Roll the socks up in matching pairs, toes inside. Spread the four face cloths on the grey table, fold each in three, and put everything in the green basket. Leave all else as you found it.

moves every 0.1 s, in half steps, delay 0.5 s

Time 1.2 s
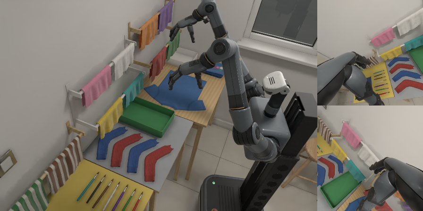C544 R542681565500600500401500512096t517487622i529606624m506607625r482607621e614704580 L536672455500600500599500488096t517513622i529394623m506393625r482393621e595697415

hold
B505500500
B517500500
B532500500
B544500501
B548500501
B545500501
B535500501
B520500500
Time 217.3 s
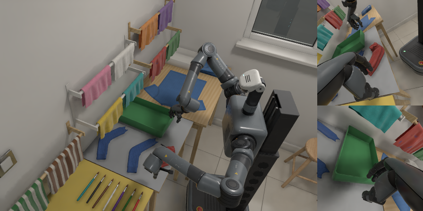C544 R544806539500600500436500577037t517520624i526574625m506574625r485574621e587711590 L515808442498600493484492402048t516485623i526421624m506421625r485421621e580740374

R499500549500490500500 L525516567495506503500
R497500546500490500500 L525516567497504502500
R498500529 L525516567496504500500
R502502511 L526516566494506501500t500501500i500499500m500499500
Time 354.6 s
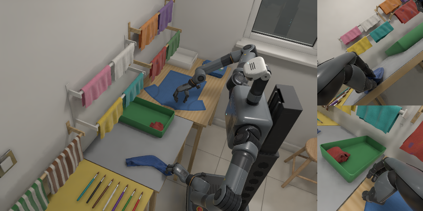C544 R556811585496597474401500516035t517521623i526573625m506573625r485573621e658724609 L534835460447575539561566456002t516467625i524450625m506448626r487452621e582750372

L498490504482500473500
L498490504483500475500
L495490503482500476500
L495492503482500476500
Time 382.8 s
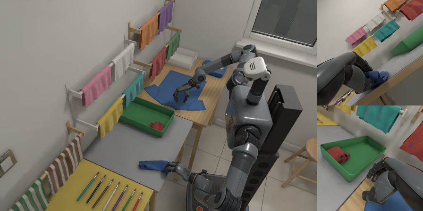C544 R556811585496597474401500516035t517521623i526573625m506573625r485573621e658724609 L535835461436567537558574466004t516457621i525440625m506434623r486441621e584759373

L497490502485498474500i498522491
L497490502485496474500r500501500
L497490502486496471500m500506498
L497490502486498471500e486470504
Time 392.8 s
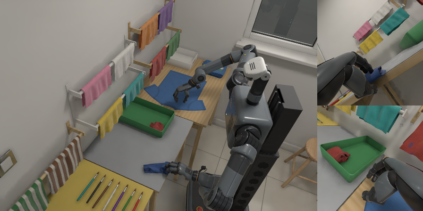C544 R556811585496597474401500516035t517521623i526573625m506573625r485573621e658724609 L536839462425561524558579481037t517476623i526429625m506416625r485427621e579770380

Lt502476493i499515496m500503498r500502500
Lt503472490i499518494m500504497r500503500
Lt502483494i499511497m500505499r500503500
Lt501493498i499507498m500502500r500503500
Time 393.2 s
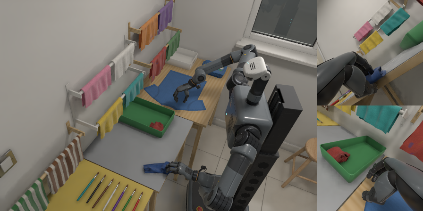C544 R556811585496597474401500516035t517521623i526573625m506573625r485573621e658724609 L536839462425561524558579481026t517474623i525433625m506430625r486433621e579770380

Lt500499500i500505499m500499501
Lt500503502i500503500r500503500
Lt500503502
L498494501499500498500t500501501i500503500
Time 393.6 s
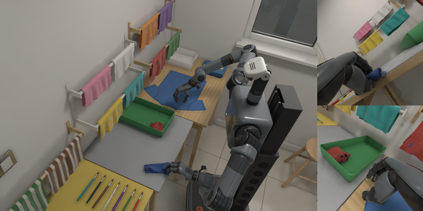C544 R556811585496597474401500516035t517521623i526573625m506573625r485573621e658724609 L536838462425561525558579481008t517460620i525440624m506432623r486437621e579770380

L498486501498500497500t500498499i500504499m500501500r500502499
L498484501500500496500t501495499i500505499m500502500
L500486500500500496500t501494499i500505499
L499488498t501494499m500502500r500501500
L500490500t501493498i499507498m500503500r500502500
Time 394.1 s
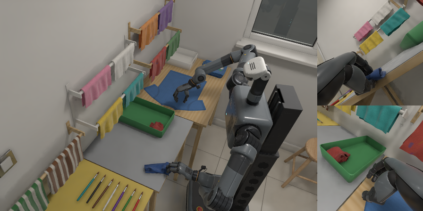C544 R556811585496597474401500516035t517521623i526573625m506573625r485573621e658724609 L536838462425562524558579481012t517464623i525441624m506431624r486439621e579770380

L500494500t501491497i499508497
L500496500t501490496i499509497m500503499r500502500
Lt501489496m500503499
Li499509497
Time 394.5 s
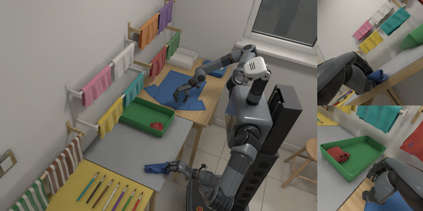C544 R556811585496597474401500516035t517521623i526573625m506573625r485573621e658724609 L536835462427564524561577480009t517463622i525442625m506433624r486441621e580767378

hold
L500500500499500498500r500501500
L498498501496500489500
L497494499491500477500e494466490
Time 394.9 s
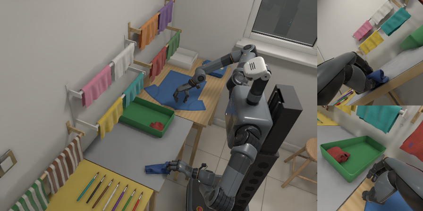C544 R556811585496597474401500516035t517521623i526573625m506573625r485573621e658724609 L536834462427564524561577480007t517462622i524442625m506435624r486442621e580766378

L498490501490498471500i499510497
L497490502491498468500
L496488500491500468500
L497486499490500471500t502487495i499511496m500502499
L497486502490498471500t501489497i499510497m500502500
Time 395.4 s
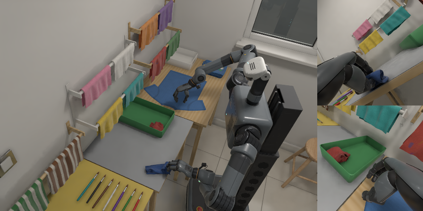C544 R556811585496597474401500516035t517521623i526573625m506573625r485573621e658724609 L536834462431569522565573479006t517462622i524442625m506436623r487443621e579763377

L497486502490498471500
L496486500490500471500t502487496i499510496m500502500r500501500
L496486500492500470500i499510496m500503499r500502500
L496486500492500470500
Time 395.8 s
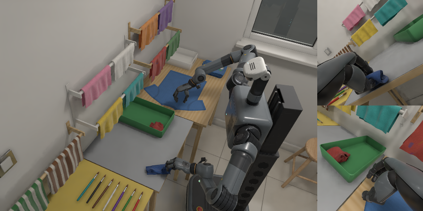C544 R556811585496597474401500516035t517521623i526573625m506573625r485573621e658724609 L536832462451586515582551474006t517462622i524443625m506436623r487444621e580754374

L497488502490500471500e485468506
L496490500490498471500t502484494i499512496m500503499e480466509
L496492500490498471500t503480492i499514495m500504499
L496494500489500469500t503477491i499516494
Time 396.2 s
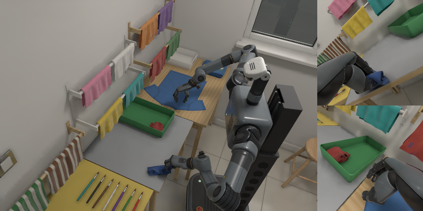C544 R556811585496597474401500516035t517521623i526573625m506573625r485573621e658724609 L535829462472596509592529472006t517462623i524443625m506437624r487444621e579747373

L496496500489500469500t504474488i499518492m500505498
L494498501490498471500t504471486i498520491m500506498r500501500
L494500501492496470500t505470485i498522490m500507497
L494502501492498470500m500506498
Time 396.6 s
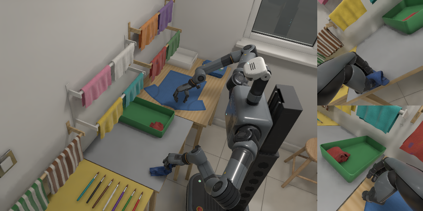C544 R556811585496597474401500516035t517521623i526573625m506573625r485573621e658724609 L535827462494600502596506472005t516462623i524443625m506438623r487445621e576740375

L494502501492498470500m500506498r500501500
L491502501490498471500
L489504502490498471500r500501500
L489504502492498470500t506470485
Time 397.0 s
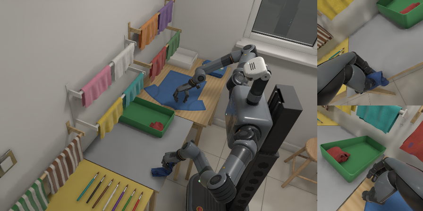C544 R556811585496597474401500516035t517521623i526573625m506573625r485573621e658724609 L535827462514599496595485473003t516461623i524443625m506440623r487446621e571735378

L489504502492498470500e468488532
L489508502492498470500e467492535
L488512503492498470500t506473487i498521491
L485514502492498470500i498520492r500501500
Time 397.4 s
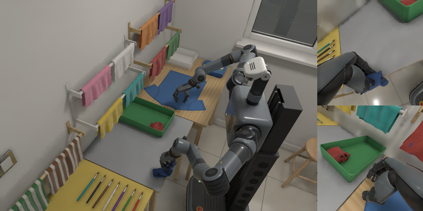C544 R556811585496597474401500516035t517521623i526573625m506573625r485573621e658724609 L534828462539592490589460477002t515460622i524443625m506440623r487447621e564733384

L480516502492498470500t504480492i499516494m500503499
L480520505492498470500t504486495i499512496m500501500
L481522504491498473500
L488514503495500484500i499512496
